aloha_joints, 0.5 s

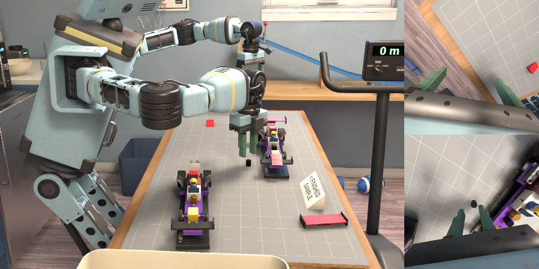R joints 109 54 -86 99 88 -92 -81, 513 -305 59, 0 0 -100, 80 60 0, 32. L joints 125 35 -96 71 -82 94 -17, 605 261 142, 0 0 -100, -80 -60 0, 110. Torso joints 437. Base. Camera 334 -1452 528, 4 94 -34, 100 -4 -1
[2.173, 0.610, -1.669, 1.248, -1.424, 1.634, -0.299, 1.00, 1.911, 0.935, -1.499, 1.727, 1.535, -1.600, -1.420, 0.29, 0.437, 0.000, 0.000, 0.000]

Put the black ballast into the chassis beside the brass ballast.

[2.173, 0.610, -1.670, 1.248, -1.423, 1.634, -0.299, 1.00, 1.901, 0.922, -1.500, 1.713, 1.532, -1.589, -1.436, 0.29, 0.437, 0.000, 0.000, 0.000]
